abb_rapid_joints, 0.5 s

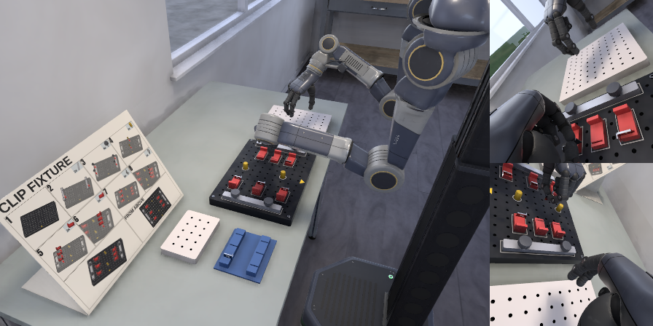R joints 16 6 3 106 35 -97 -62, 408 -204 98, 0 0 -100, 62 79 0, 80, tips 15 -1 124, 24 94 125, 6 94 125, -10 40 66, -21 39 59. L joints -30 12 33 88 43 -84 -76, 443 38 64, 8 -23 -97, -28 93 -24, 0, tips 17 -37 105, 19 -52 108, 7 -44 69, -10 -41 61, -22 -40 55. Torso joints 725. Base. Camera 196 962 709, 28 -76 -59, -94 -35 1
T_ROB_R: MoveAbsJ [16.0,6.4,3.3,105.6,34.8,-97.0,-62.1], vmax, fine, tool0;
T_ROB_R: g_MoveTo 79.5;
T_ROB_R: Set_thumb [14.7,-0.6,124.2];
T_ROB_R: Set_index [24.2,93.9,125.1];
T_ROB_R: Set_middle [6.3,93.9,125.0];
T_ROB_R: Set_ring [-10.3,40.4,65.5];
T_ROB_R: Set_little [-21.3,39.4,59.2];
T_ROB_L: MoveAbsJ [-30.3,11.9,33.1,87.8,42.9,-83.9,-75.6], vmax, fine, tool0;
T_ROB_L: g_MoveTo 0.0;
T_ROB_L: Set_thumb [17.2,-37.3,105.4];
T_ROB_L: Set_index [19.1,-52.1,107.7];
T_ROB_L: Set_middle [6.8,-43.6,68.8];
T_ROB_L: Set_ring [-10.4,-41.2,60.8];
T_ROB_L: Set_little [-21.5,-39.9,55.0];
Set_torso [724.6];
Set_base [0.0,0.0,0.0];

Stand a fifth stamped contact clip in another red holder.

T_ROB_R: MoveAbsJ [16.0,6.3,3.3,105.7,34.8,-97.0,-62.2], vmax, fine, tool0;
T_ROB_R: g_MoveTo 79.6;
T_ROB_R: Set_thumb [14.7,-0.5,124.2];
T_ROB_R: Set_index [24.2,94.1,125.0];
T_ROB_R: Set_middle [6.2,94.1,125.0];
T_ROB_R: Set_ring [-10.4,40.4,65.3];
T_ROB_R: Set_little [-21.0,39.4,59.1];
T_ROB_L: MoveAbsJ [-28.8,18.2,31.8,72.9,42.6,-86.6,-89.6], vmax, fine, tool0;
T_ROB_L: Set_thumb [17.3,-38.5,105.0];
T_ROB_L: Set_index [18.9,-51.2,107.1];
T_ROB_L: Set_middle [6.7,-43.5,69.5];
T_ROB_L: Set_ring [-10.5,-41.4,60.7];
T_ROB_L: Set_little [-21.1,-40.4,55.6];
Set_base [0.0,-0.1,0.0];
